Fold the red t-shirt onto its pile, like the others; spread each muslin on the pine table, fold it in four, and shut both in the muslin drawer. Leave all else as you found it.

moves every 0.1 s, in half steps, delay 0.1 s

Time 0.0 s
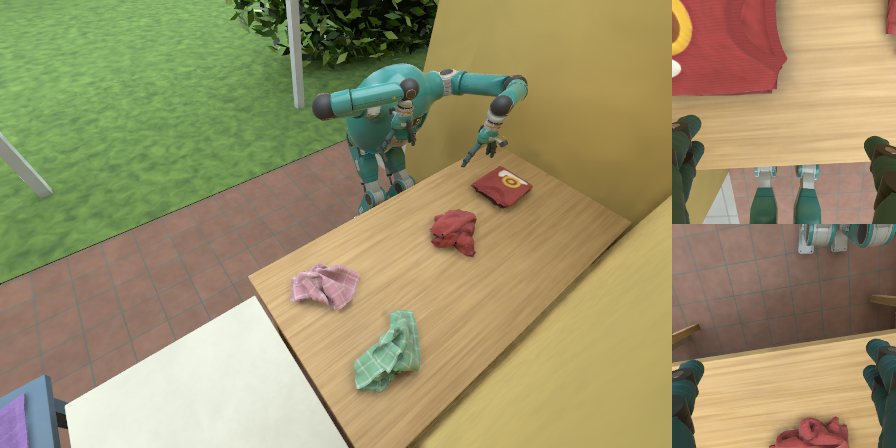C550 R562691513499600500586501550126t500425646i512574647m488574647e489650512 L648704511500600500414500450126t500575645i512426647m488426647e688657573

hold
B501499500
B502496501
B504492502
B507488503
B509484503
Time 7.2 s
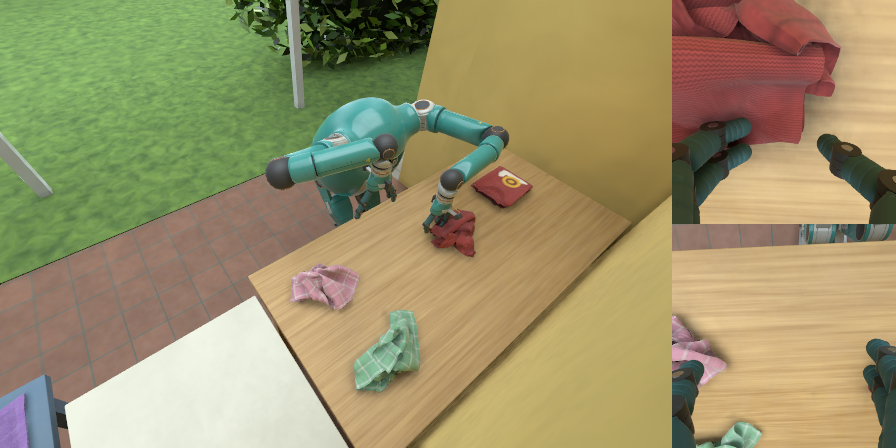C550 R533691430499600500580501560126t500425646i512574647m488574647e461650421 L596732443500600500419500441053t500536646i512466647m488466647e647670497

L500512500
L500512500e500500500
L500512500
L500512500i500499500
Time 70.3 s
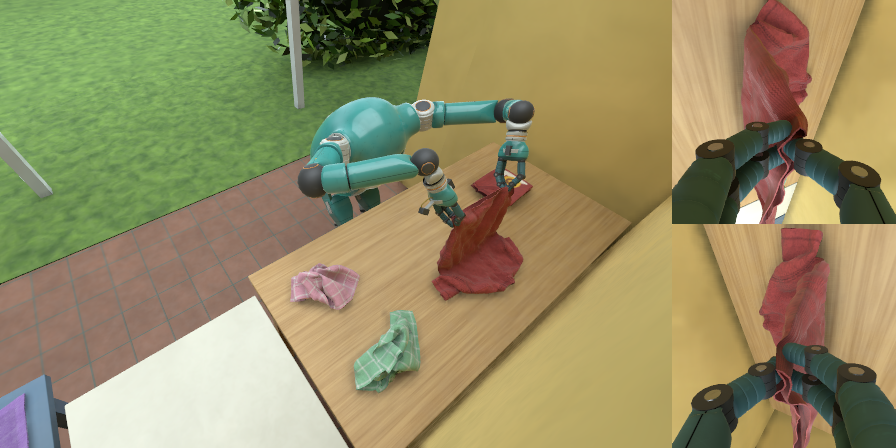C550 R589680404555583486453544576000t500496646i512507648m488504647e485649412 L643680442496582443559456432000t500506645i512498646m488498648e669664537

R478538529509496507500 L480538531509502505500
R480538529507498507500e484500504 L478538529509502507500
R480538529507498507500e484502504 L480536529509502507500e506502517
R478538531509498507500 L480538531511504505500
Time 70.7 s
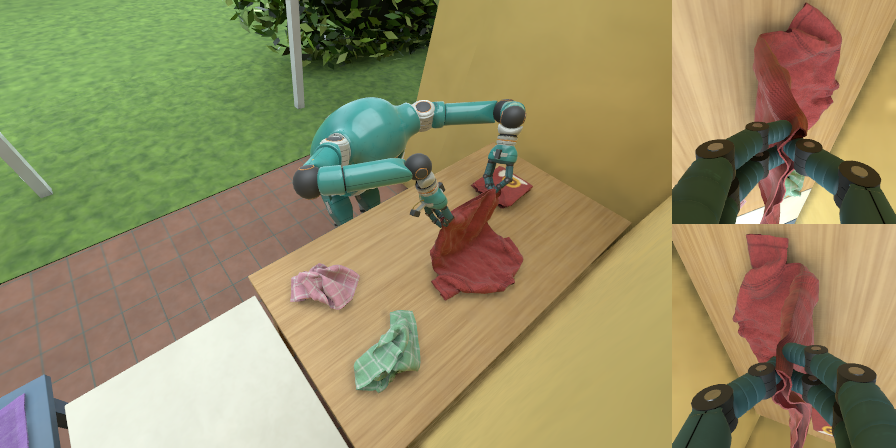C550 R584688410551586492449537578000t500496646i512507648m488504647e481651412 L638688449492586449559463428000t500506645i512498646m488498648e671667541

R478538531509498507500 L478536531511504505500
R480538529509498507500 L478538529511502507500
R480538529509496509500 L480538529509502507500
R480538529509496509500 L480538531509502505500
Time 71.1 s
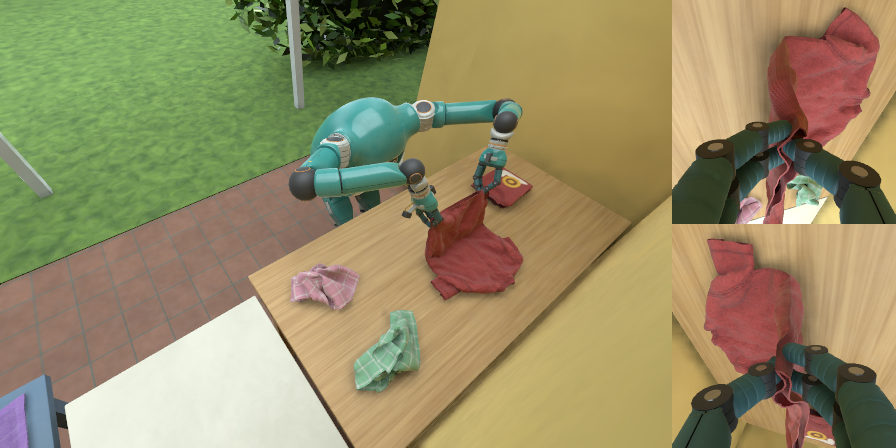C550 R580697417546589499446529579000t500496646i512507648m488504647e478652412 L633696456487589456559471425000t500506645i512498646m488498648e672668544

R478538529509498507500 L478538531511504505500
R478538529507498507500 L478538529511504507500
R478538529507498507500 L480538529509502507500
R480538529509498507500 L480538529509502505500
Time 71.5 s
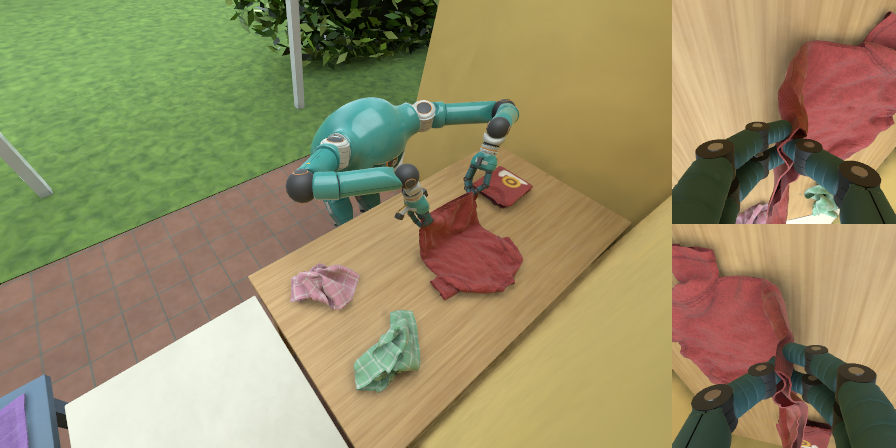C550 R575705423541591505443522579000t500496646i512507648m488504647e476655412 L628705462483591462559479422000t500506645i512498646m488498647e672670547

R480538529509496507500 L480538529511502505500
R480538529509496507500 L480538529511502507500
R480540529509498507500 L480540529511502507500
R480540529509500507500e496504501 L480540529509502507500
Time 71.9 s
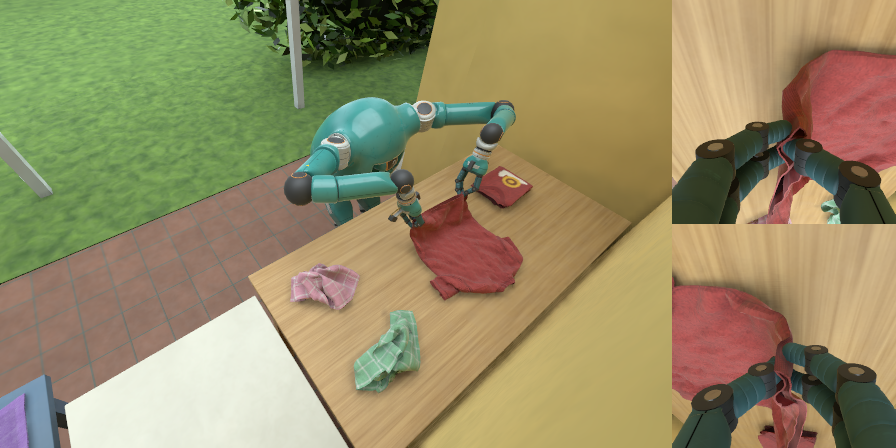C550 R570712429537592511441515579000t500496646i512507648m488504647e475657412 L624712468479592468559486420000t500506645i512498646m488498647e673673550

R480540529509500509500 L480540529509502507500
R480540529509498509500 L480542529511502507500
R480542529509498509500 L480542529511502507500
R480542527509500507500 L480540529511500507500
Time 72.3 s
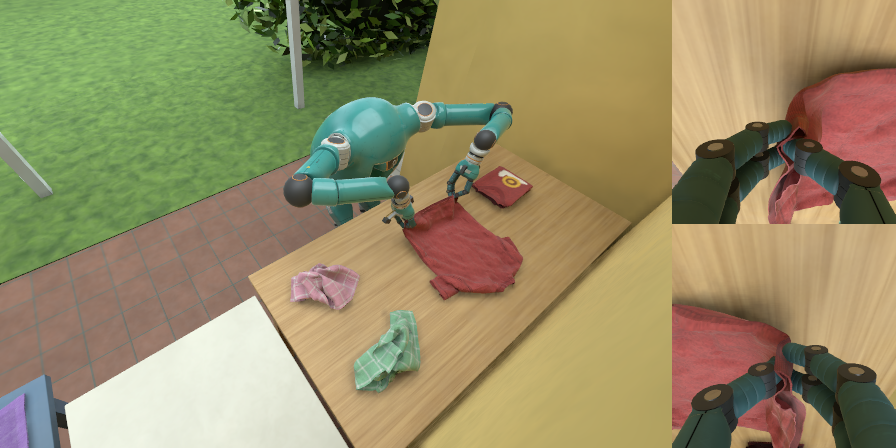C550 R566721435531593517440506580000t500496646i512507648m488504647e474658412 L619721475474593475558494419000t500506645i512498646m488498647e673676552

R478538529509500507500 L480536529511500507500
R476534532509500507500 L478534531511500505500
R476530534507498505500 L476530534506502503500
R475526536 L475526538e501498518
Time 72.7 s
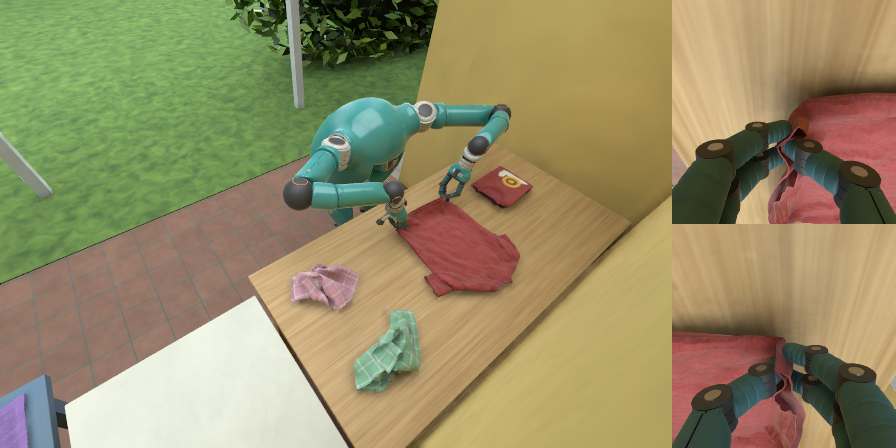C550 R560730443526594524440497580000t500496646i512507648m488504647e474661411 L614730482470594483558504418000t500506645i512498646m488498647e674679553

R471522540 L471522540
R471520540 L471518540
R483512525 L483510525502500502500
hold
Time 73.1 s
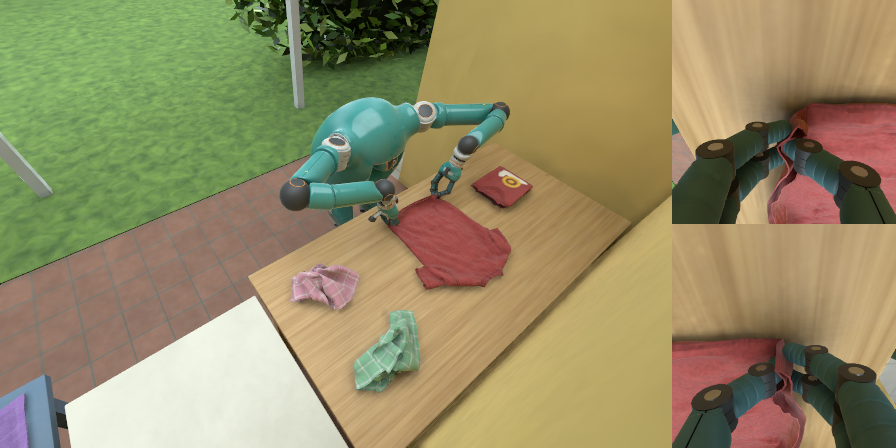C550 R554735451525594524439496579000t500496646i512507648m488504647e471663412 L608734490469594483557504418000t500506645i512498646m488498647e674679557

hold
L500500498500500500500
hold
hold
Rt500533477i500472484 Li500522487m500526484
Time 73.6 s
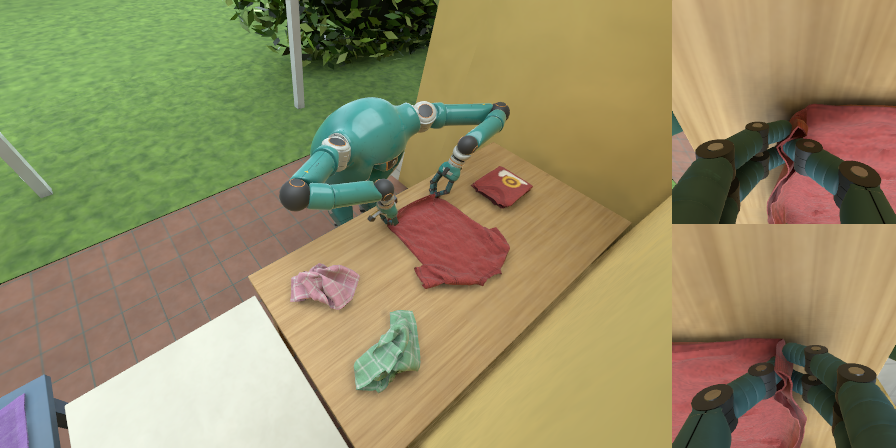C550 R554735451525594525439496579000t500496646i512507648m488504647e471663412 L608734491469594484557505418000t500506645i512498646m488498647e674679557

Rt500523484i500481488m500484490 Lt500478486i500514492m500517489
Rt500501495i500500496m500503497 Lt500499496i500495499m500496497
Rt500482499i500515499m500518500 Lt500517500i500480501m500480499
Rt500478500i500518500m500521501 Lt500521501i500477501m500478500
Rt500479501i500517501m500519501 Lt500520502i500480501m500480501
Rt500491501i500508501m500509501 Lt500508500i500491500m500491500
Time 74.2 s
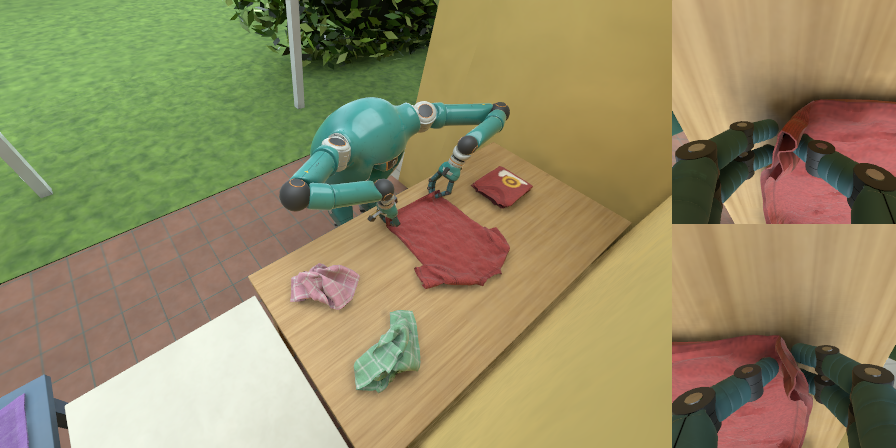C550 R554735451525594525439496579017t500482645i512517646m488517646e471663412 L608734491469594484557505418018t500518645i512483646m488483646e674679557

Rt500498500i500502500m500502500 Lt500501500i500498500m500498500
Li500501500
Rt500501500m500499500
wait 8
R496484501 L501486504
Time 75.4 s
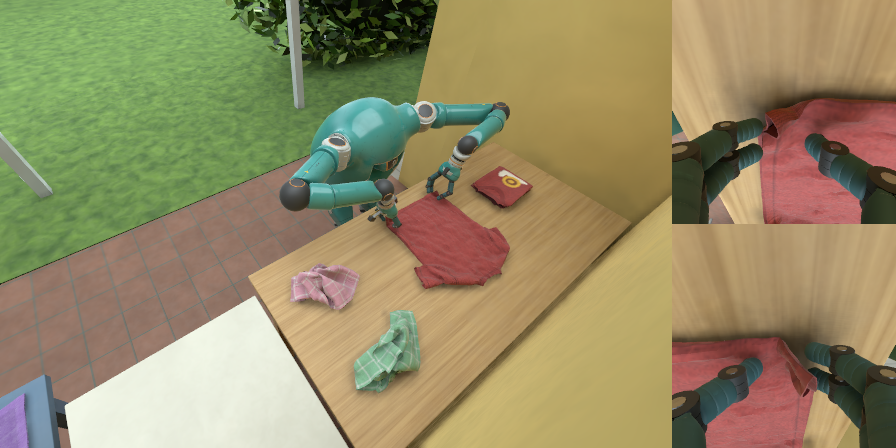C550 R554735451525594525439496579033t500474645i512525647m488525646e471663412 L608734491469594484557505418033t500526646i512475646m488475647e674679557

R492468501 L501470508
R490462501500502500500e481500509 L501464510
R492462501500506502500e484508504 L503464510499504496500
R496466503503510504500e494508501 L507466505497510494500
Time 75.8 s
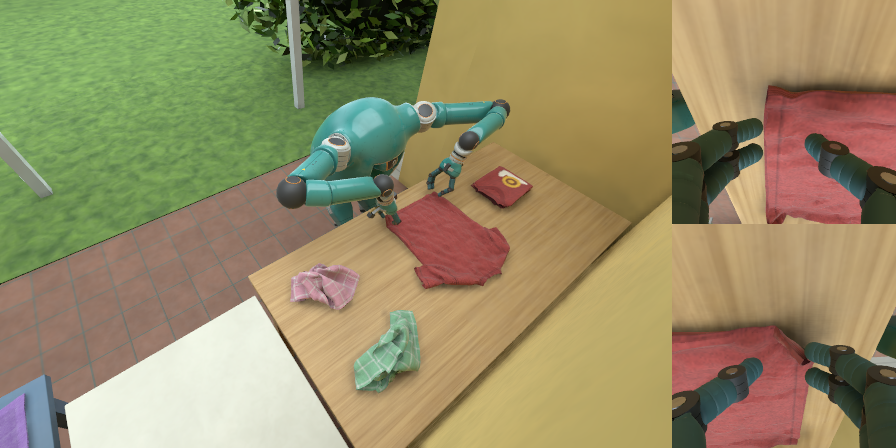C550 R553729451525594524439496579033t500474645i512525647m488525646e468662413 L608729492469594483558505418033t500526646i512475646m488475647e673676559

R503468504503518506500 L516468498497518492500
R509470507503526506500 L523470491496524488500
R518472510503528506500 L528474486496526486500
R522476513505528507500 L531476479496528486500
